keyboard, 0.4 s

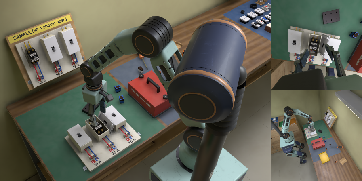R -158 1005 833, 0 100 0, 42 0 91, 71. Base. Camera 1920, 0 71 70, 100 -1 0

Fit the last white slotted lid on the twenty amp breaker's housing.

> d11 f2 w13 q32 z33
